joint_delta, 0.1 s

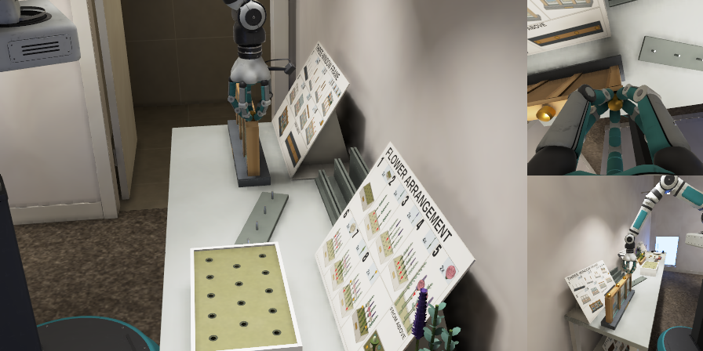R joints 9 49 103 0 28 167, 572 -77 198, 0 0 -100, -100 -7 0, 20, tips 0 -17 147, 17 -6 147, 11 14 147, -11 15 147, -17 -5 147. Torso joints 882. Base. Camera -77 -1439 784, 40 80 -45, 89 -45 -2

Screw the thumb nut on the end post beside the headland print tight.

R500499500499501486486t500502499i498501499m499498499r501498499l502501499
